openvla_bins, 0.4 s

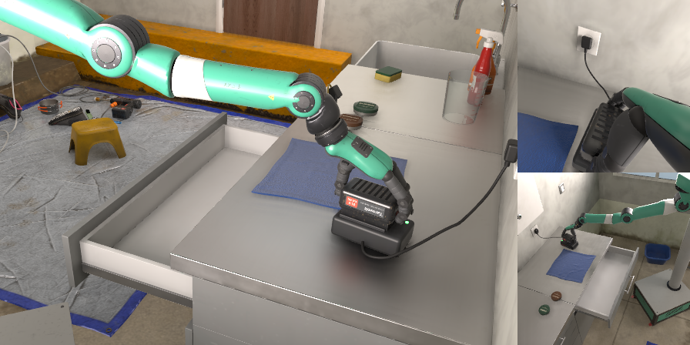R 226 55 1136, 10 74 66, 84 30 -46, 119, tips 22 -7 153, 31 140 149, 6 132 154. Camera 815, 5 -88 -48

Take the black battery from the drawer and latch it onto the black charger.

128 128 128 128 128 128 255 128 121 127 128 135 124 128 133 125
